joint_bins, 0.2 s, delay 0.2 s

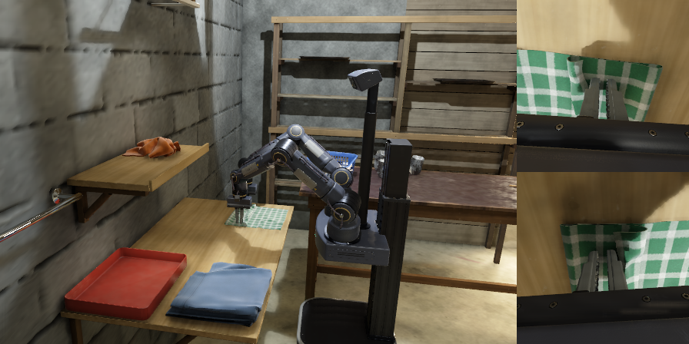R joints 7 50 24 81 -43 63 -56, 551 -153 15, 0 0 -100, -100 0 0, 10. L joints -15 53 6 78 -27 59 -55, 543 49 15, 0 0 -100, 100 -1 0, 8. Torso joints 414. Base. Camera 177 1826 770, 15 -95 -27, -99 -16 2

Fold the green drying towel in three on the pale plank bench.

128 126 128 133 128 126 130 67 128 126 128 131 128 127 129 58 128 128 128 128
